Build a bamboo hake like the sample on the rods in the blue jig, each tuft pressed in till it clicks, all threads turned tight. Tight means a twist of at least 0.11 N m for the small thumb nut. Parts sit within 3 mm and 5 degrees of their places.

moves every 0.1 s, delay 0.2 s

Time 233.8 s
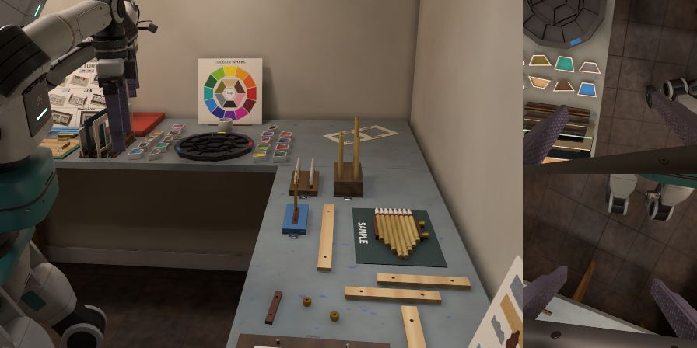C522 R425583513500600500484500599128e410528440 L392592675500600500516500401128e405533602

hold
R500497500 L500497500
R500491500e500491500 L500491500e500491500
R500483500e500482500 L500483500e500482500
R500477500e500478500 L500477500e500478500
R500475500e500478501 L500475500e499478500
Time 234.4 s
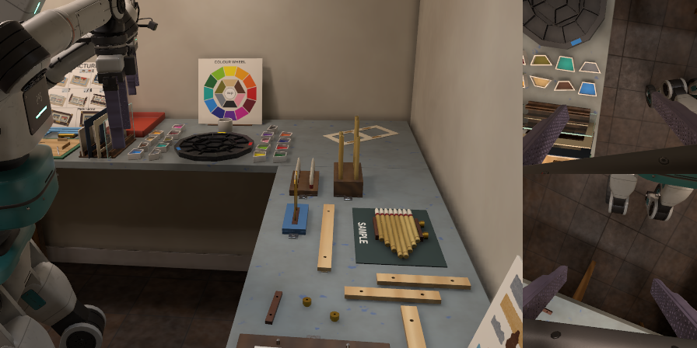C522 R425580513500600500484500599128e410527440 L392589675500600500516500401128e405532601

R500476500e500479501 L500477500e499478500
R500479500e500480500 L500480500e500480500
R500482500e500480500 L500481500e500481500
R500487500e501482499 L500486500e501483500
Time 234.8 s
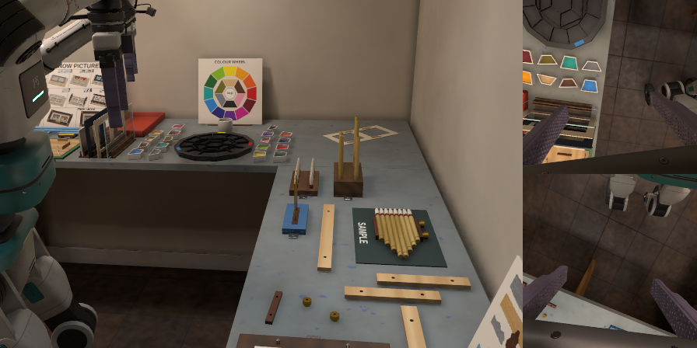C522 R425569513500600500484500599128e410517440 L392579675500600500516500401128e405522601

R500493500e501488499 L500493500e501489500
L500499500
hold
R500500500
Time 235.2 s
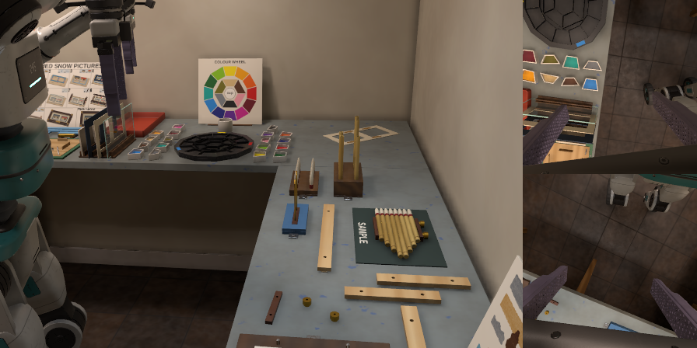C522 R425564513500600500484500599128e410510440 L391574675500600500516500401128e405514602

hold
hold
B505500508
B515500523
L501501501 B526501539
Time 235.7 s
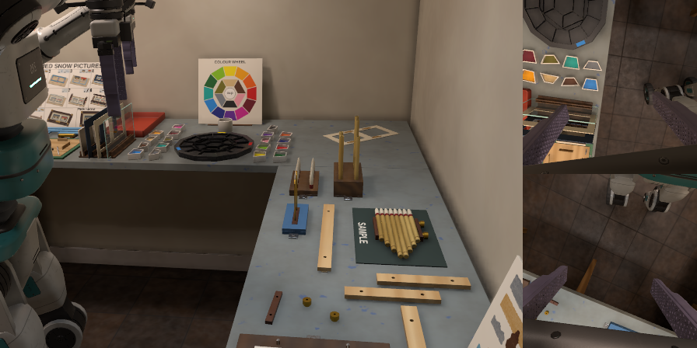C522 R425564513500600500484500599128e410510440 L391574675500600500516500401128e405514602

R503501502 L501502502 B535502552
B541502561
R500500502 B544502566
B544503565
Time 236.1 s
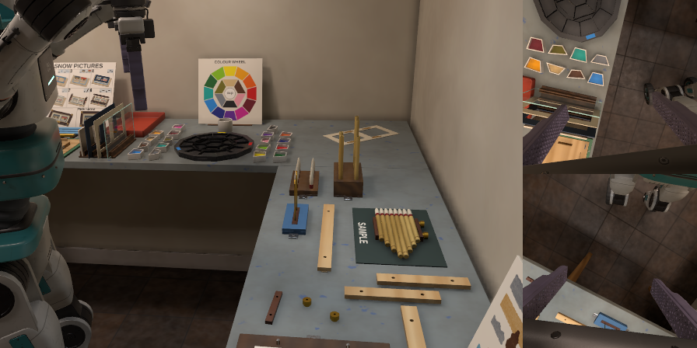C522 R437564525500600500473500596128e430510451 L386574683500600500527500404128e407514611

B539503559
B532502549
B523501535
R499499497 B512500519
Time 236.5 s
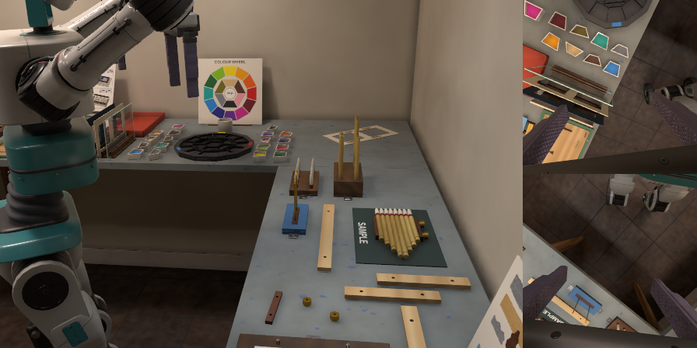C522 R456564551500600500455500589128e463510477 L374574695500600500545500411128e409514629

L500499499 B504500502
L500498498 B506500487
L501499499 B513499474
B522499462
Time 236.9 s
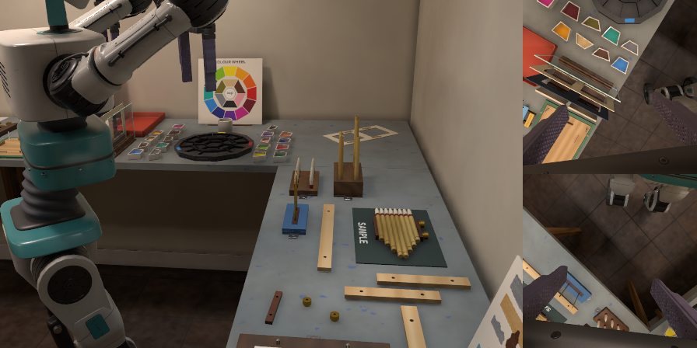C522 R461564560500600500449500586128e473510487 L370574699500600500551500414128e410514636

R503501500 L504501501 B529499451
L502500500 B534499442
R500500499 B537498435
L501500499 B540497430
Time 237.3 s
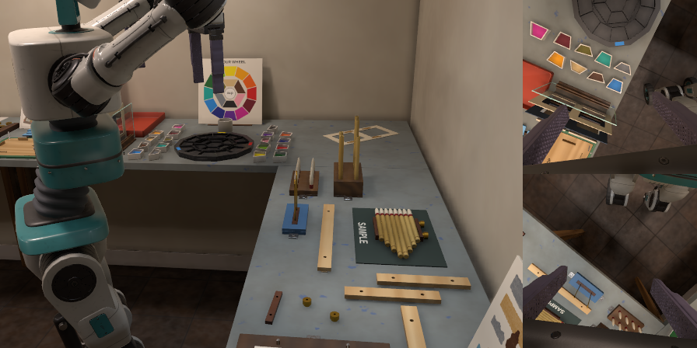C522 R469564553500600500459500591128e474510479 L395574702500600500541500409128e427515634

B541497427
B541497427
B540497430
B538498434
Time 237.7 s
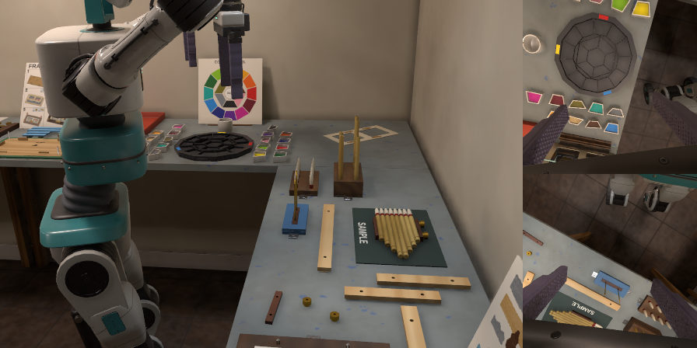C522 R484564539500600500479500598128e472510466 L443574700500600500521500402128e460515627

B533498441
B528498450
L498499500 B522499461
B515500473
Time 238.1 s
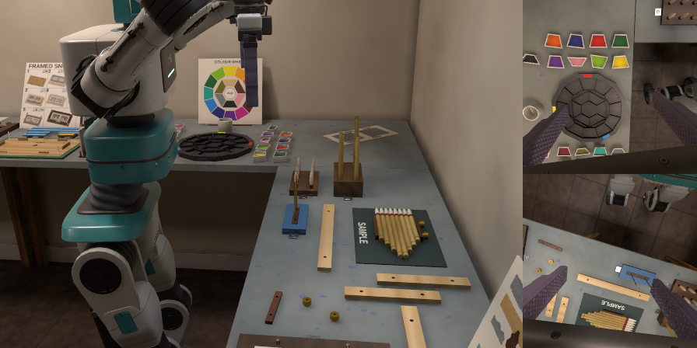C522 R495564522500600500499500600128e469510453 L488574688500600500500500400128e490515613

L499500502 B508500486
R499499502 L498500502
hold
hold
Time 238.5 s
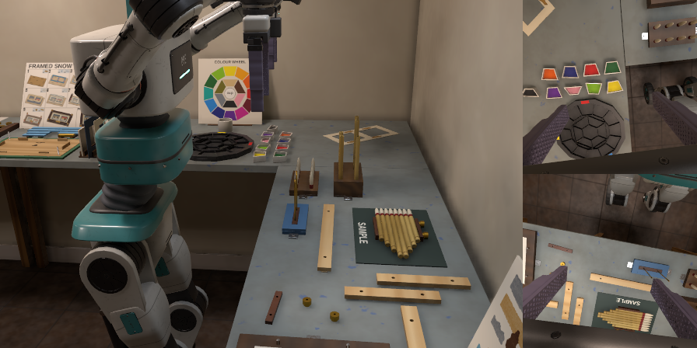C522 R499564514500600500508500600128e466510448 L507574680500600500491500400128e502515605

L500500500
hold
hold
hold
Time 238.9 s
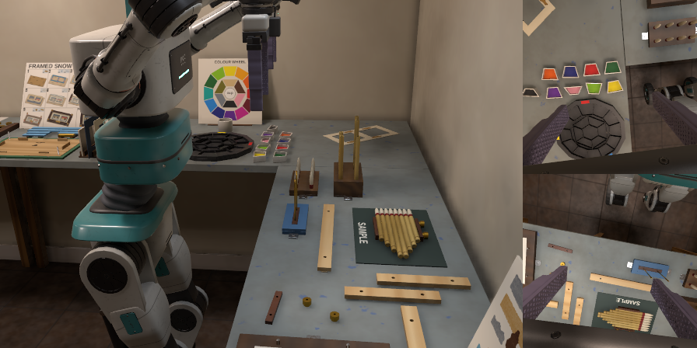C522 R498564515500600500508500600128e467510448 L506574680500600500492500400128e501515606

hold
L500500501
L499499502501498500500
L498498503502497500500
L498497504503496500500
L497496505503495501500e504507499
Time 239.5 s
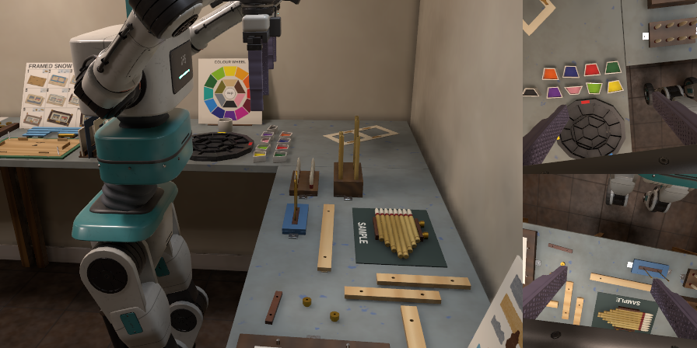C522 R499564515500600500508500600128e467510448 L506573681500600501493501400128e501515606

L496495506503494501500e505510500
L496495508504493500500e504509499
L496493508506492500500e504509498
L495491508506490500500e505511497
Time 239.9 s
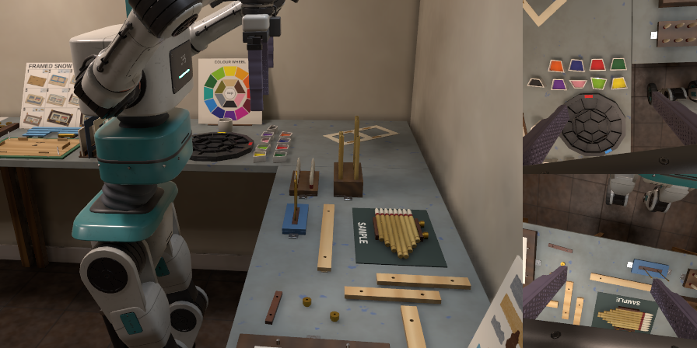C522 R499564515500600500508500600128e467510448 L504572683499600505500505400128e503517605

L495490509507490500500e505512498
L495489510508489500500e505513498
L495487509509489499500e505514497
L495486508509488499500e505516497
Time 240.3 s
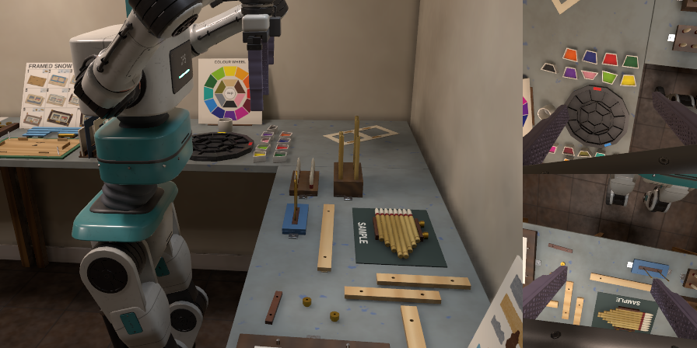C522 R499564515500600500508500600128e467510448 L502568687497599515514515402128e505522605

L496484508510488498500e505517497
L497482508512488498500e505518497
L497480506512487497500e505520496
L499479504513487496500e504520497
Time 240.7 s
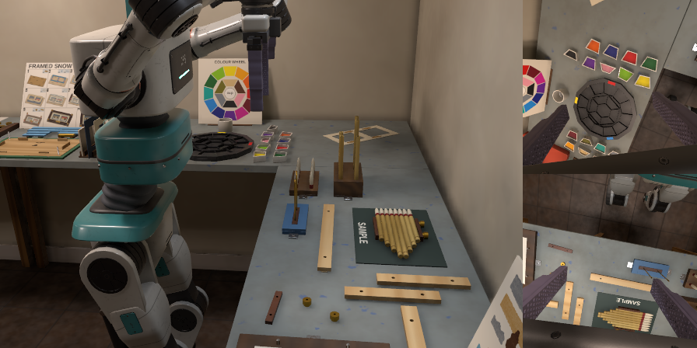C522 R499564515500600500508500600128e467510448 L500562691495596528532528410128e507529603

L501478503514488496500e504524496
L503476500515489495500e503523496
L505475497515490494500e503525497
L507474494516490493500e502525498
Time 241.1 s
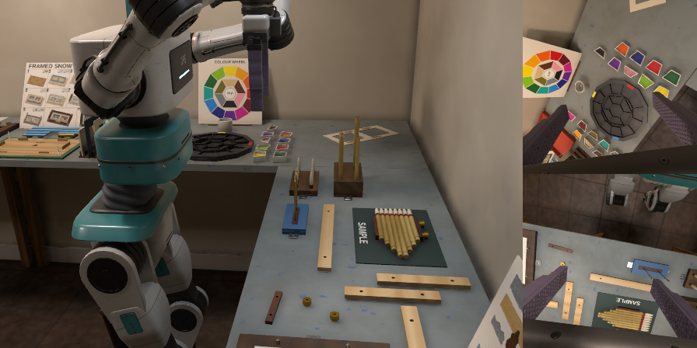C522 R499564515500600500508500600128e467510448 L499552693492588546550544425128e509538602

L509474492516492493500e501527497
L512473488517494494500e499526496
L513471485518496495500e499527498
L514469482518498498500e499525501
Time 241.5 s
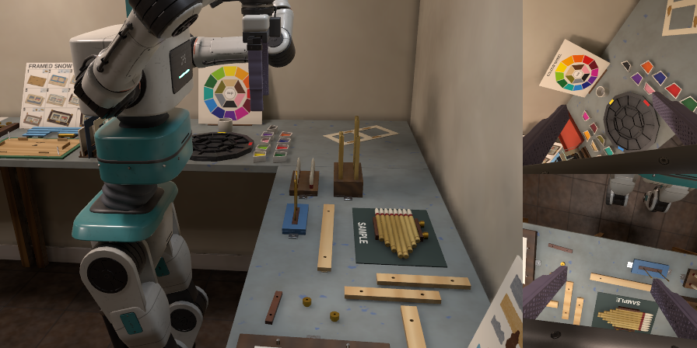C522 R499564515500600500508500600128e467510448 L503540690492575566565554446128e510550600

L514466481518500503500e499524504
L514463479520501509500e500521510
L513462476521501515500e500520512
L513460473521500522500e501516517
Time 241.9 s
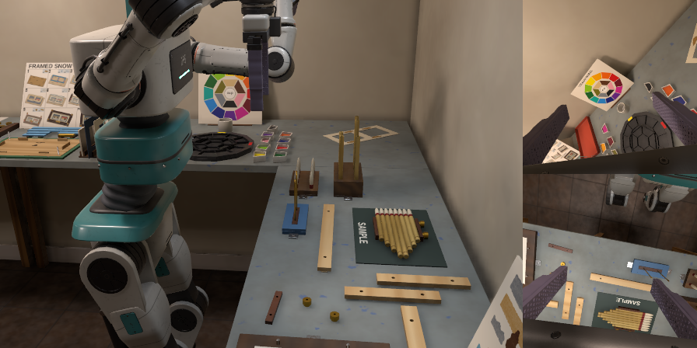C522 R499564515500600500508500600128e467510448 L509526682490553584567566466128e509561600

L513459470521497529500e502512522
L513461466522492535500e502510525
L514466462522488538500e501511528
L517472459521482539500e500509530
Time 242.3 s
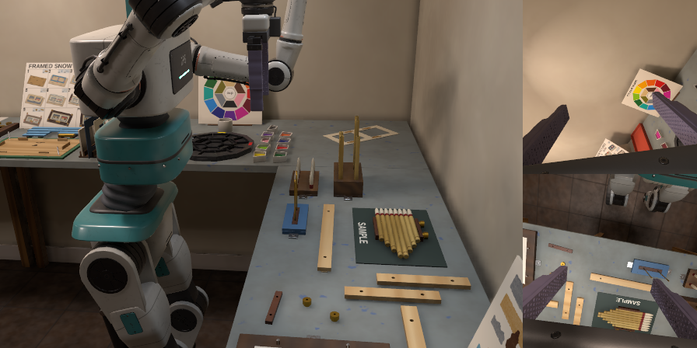C522 R499564515500600500508500600128e467510448 L515508670478519596540591491128e509568608

L519480456521476540500e499509531
L518488453520469539500e496509536
L511495452520459536500e496507539
L498499454517452527500e493505540
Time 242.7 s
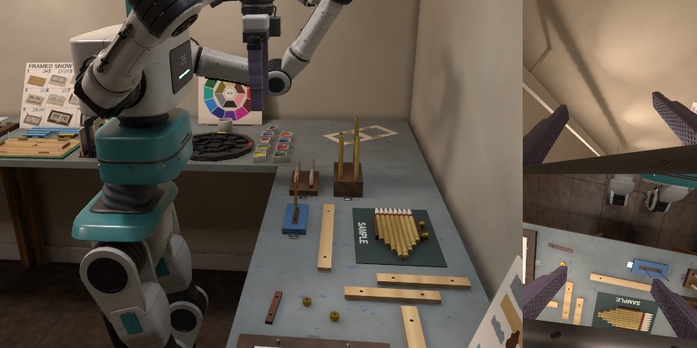C522 R499564515500600500508500600128e467510448 L524496652456469585478595524128e509572620

L483502456513449515500e493500540
L469502458509449502500
L461505458507452491500
L460510458505455483500
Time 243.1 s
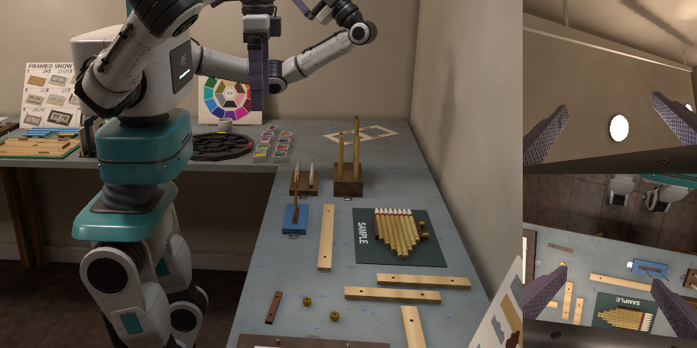C522 R499564515500600500508500600128e467510448 L524496631436431534429570509128e506574637

L463516458503458478500
L469521458503460474500
L479527458504463471500
L490532460505465468500
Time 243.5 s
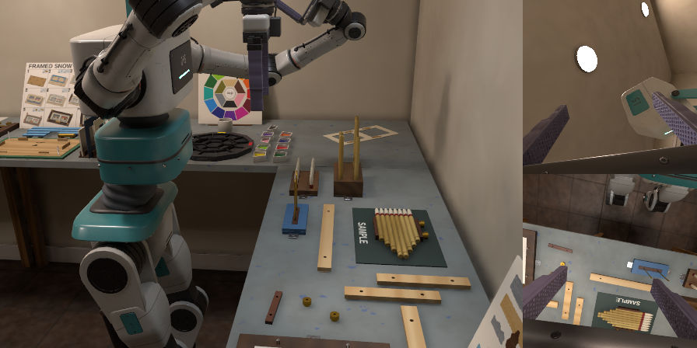C522 R499564515500600500508500600128e467510448 L509500612419446478452583472128e501572651

L501536463506466467500
L512539469506468465500
L523540476508470464500
L533538484509471463500
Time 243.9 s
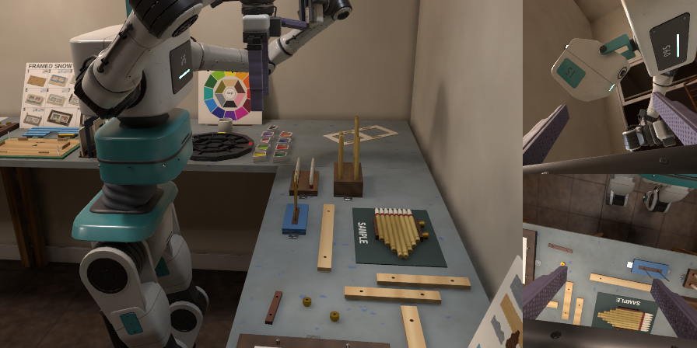C522 R499564515500600500508500600128e467510448 L505515594428486432510595469128e496567662

L541535494510473462500
L547531504512476461500
L551526514514479459500e483487519
L552520523516483456500e482485519
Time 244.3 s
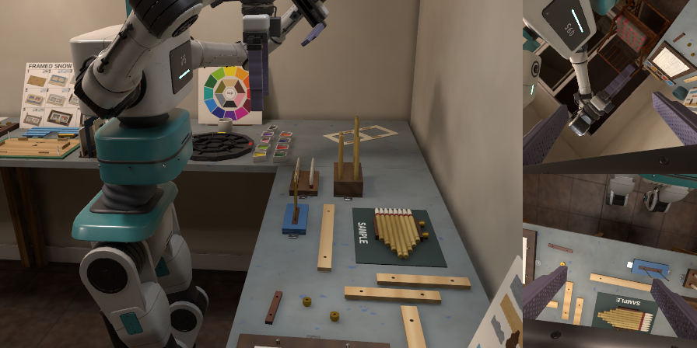C522 R499564515500600500508500600128e467510448 L519532587468528409567574500128e489563672

L550515531520488454500e484484516
L542510533524496456500e487484512
L528508528526505462500e490483509
Re500499500 L514509521526512470500e493483506
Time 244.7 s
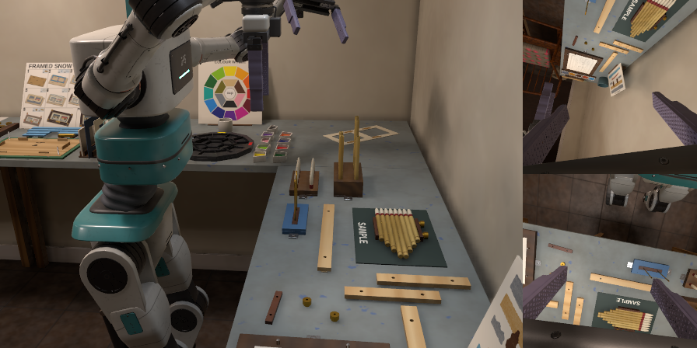C522 R499564515500600500508500600128e467510448 L541541597521556420594513533128e481556679

L504511515525516478500e498485501
L498512510524519484500e500483499
L493513507523522488500e501483498
L490513507521523491500e502485497
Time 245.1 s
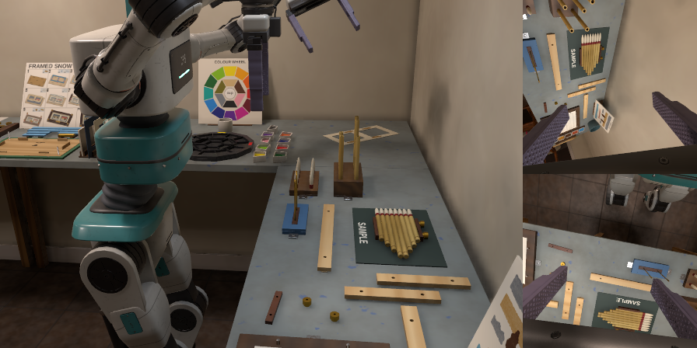C522 R499564515500600500508500600128e467509448 L548545608540570440590458511128e478549682

L488512508520524493500e500485498
L488511509519524494500e502484496
L488509510518523495500e500484497
L488508511517522497500e500485497
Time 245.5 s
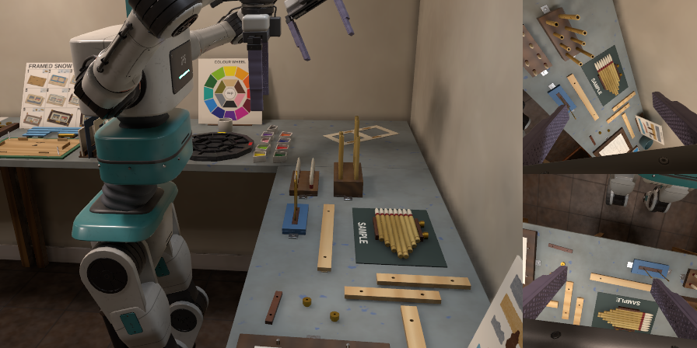C522 R499564515500600500508500600128e466510448 L544551611532582453579450465128e478542681

L488507513515521498500e500487497
L489506513514521499500e498487498
L489504514513520499500e497486498
L490502514512518500500e497487498
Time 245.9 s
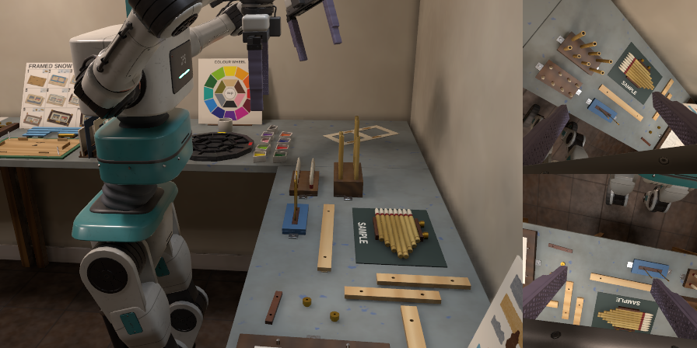C522 R499564515500600500508500600128e467509448 L539555616522592467558460429128e478536680

L490502514511517500500e497488498
L490502514510517501500e497490499
L491500513509516502500e498490498
L492499513508514502500e497490498
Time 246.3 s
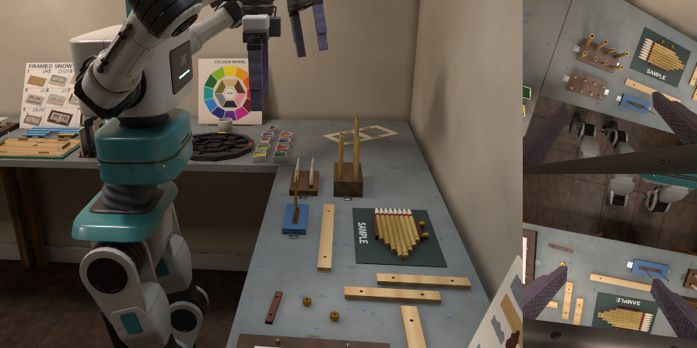C522 R499564515500600500508500600128e466510448 L534556622515597479534475409128e477530679

L492499512507513502500e496491499
L492499511507512502500e496491499
L492499511506511502500e497493499
L493499510505509502500e497495500
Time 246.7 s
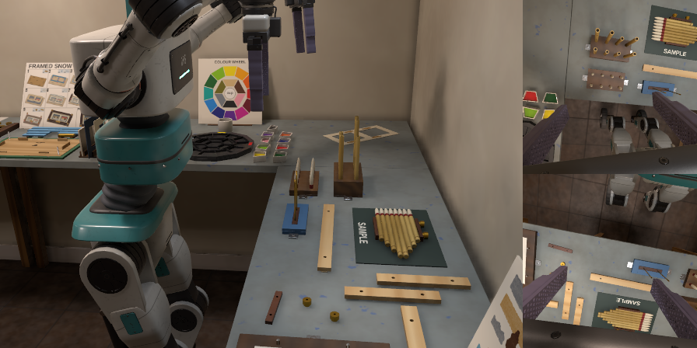C522 R499564515500600500508500600128e466510448 L530556627508599489512488402128e476526678

L494498509504508502500e497495500
L495498508503507502500e497494499
L496499507503506502500e497495499
L496499506503505501500e499496499
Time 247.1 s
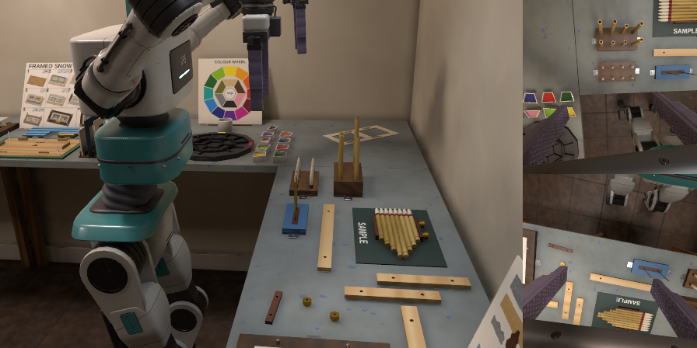C522 R499564515500600500508500600128e466509448 L527556632503600496497496400128e474523678

L497499504502504501500e499497500
L498499503501503501500
L499500502501502501500
L499500501
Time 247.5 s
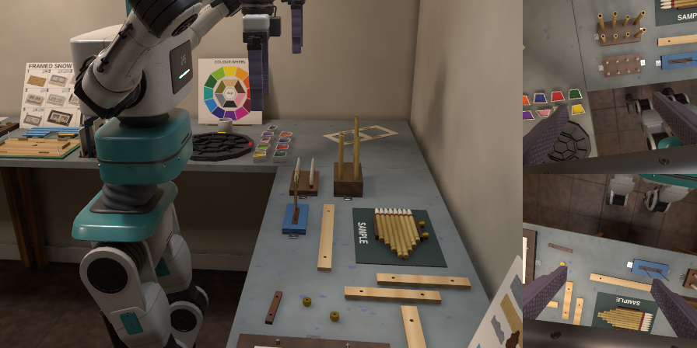C522 R499564515500600500508500600128e466509448 L525555634501600499489499401128e473521678

hold
hold
hold
R501503503500503500500 L500506497500500500460e497498501
R503507506500507500500 L500515494500500500460e495498502
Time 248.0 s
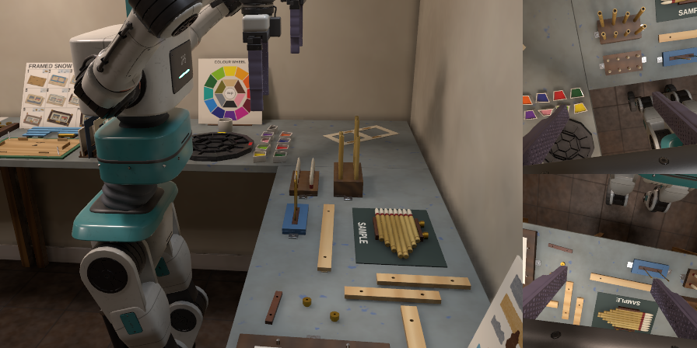C522 R499564515500600500508500600128e467509448 L524555635500600500488500401128e473521678

R506513511500512500500 L499527489500500500460e498504503
R509518516500517500500 L498537485500500500460e501510504
R511523520500522500500 L498544483500500500460e503512504
R512526523500525500500 L498547481499500500460e504512503
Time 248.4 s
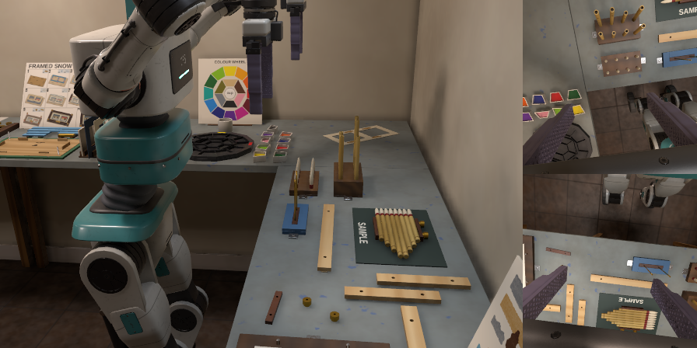C522 R500567518500600500519500598128e468509450 L524562632500600500488500401101e472522678

R512527525500526500500 L498548481499500500462
R512527525500526499500 L498547481
R513527524501526499500 L498547481
R513528524501527500500 L498547480
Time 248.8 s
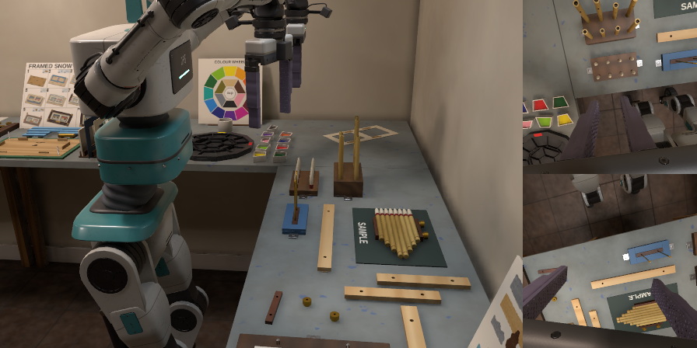C522 R505578528499600499553501585128e475508459 L524582624500600500488500401024e475527679

R513528525501527500500e515499527 L498547480
R512527525500526499500 L498547481
R512526525500526499500 L498546481
R512527525501526499500 L497547482
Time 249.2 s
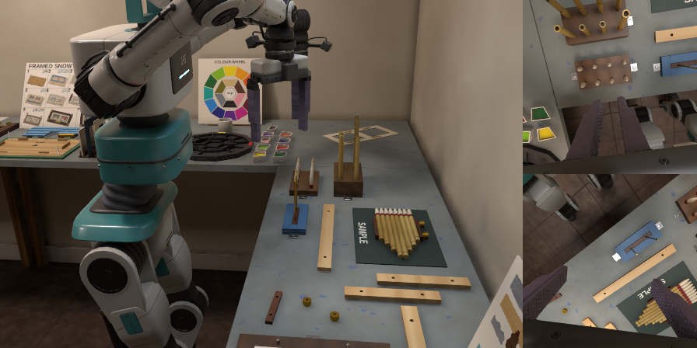C522 R510591539499600500583501556128e482508471 L523604615499600500488500401024e481532677

R513528524501526499500 L498547484
R512528523501526499500 L498548487
R510529521500523500500 L500548492e512516490
R509530518500518500500 L500546496
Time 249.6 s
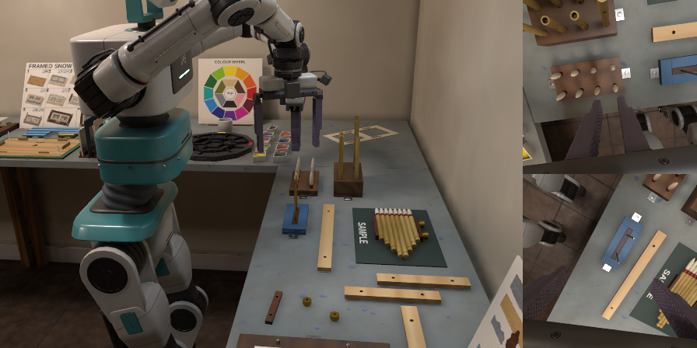C522 R515603550500600500598500519128e489510485 L522625607499600500487500401024e489539672

R506529512501512499500e508511518 L500539499
R503526506501508499500e506509513 L500532500
R502519503 L500521500
R501512501 L500511500
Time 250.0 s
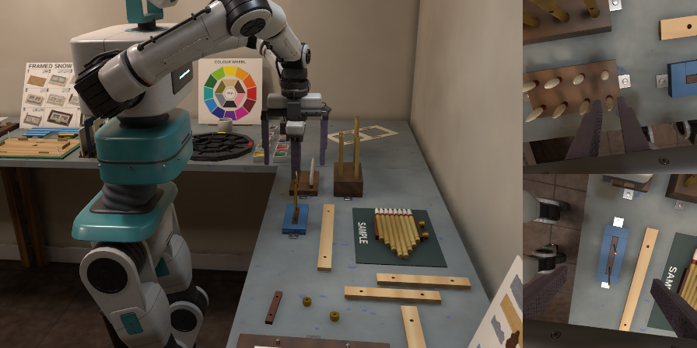C522 R518617558500600500600500491128e493516496 L522645605499600500487500401024e494547667

R500506500 L500505500
L500501500
hold
hold
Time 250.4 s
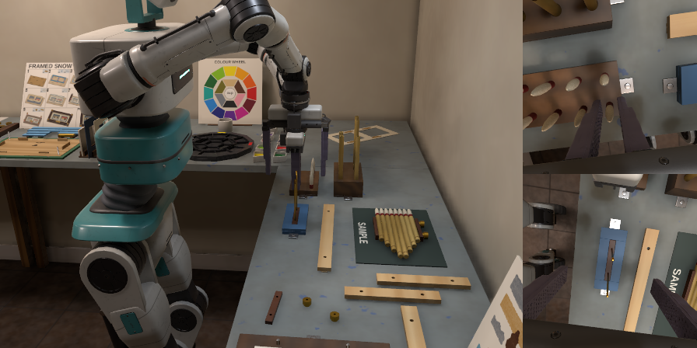C522 R519623559500600500599500487128e494519498 L522651605500600500487500401024e495550666

L500500500500500500476
hold
hold
hold
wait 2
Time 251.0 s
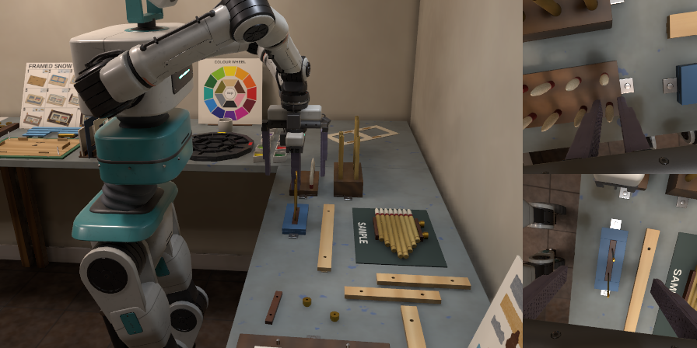C522 R519623559500600500599500487128e494518498 L522651605500600500487500401016e495550666

hold
hold
L500496500
L500491500
L501481500
